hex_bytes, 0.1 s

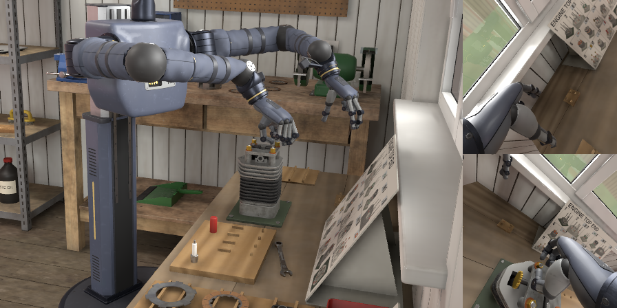R 141 433 1511, 0 100 -1, 93 0 -36, 10, tips 17 29 106, 18 65 108, 6 43 74, -10 41 66, -21 39 59. L 341 401 1697, -1 100 0, -73 -1 68, 94, tips 15 8 124, 24 -101 125, 6 -101 125, -10 -41 66, -21 -39 60. Base. Camera 608, 1 29 96, 100 -4 0

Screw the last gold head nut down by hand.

8008008007F8808719E52800800800800800800800800800800800800800800800800800800800800800059800800800800800800800800800800800800800800800800800800
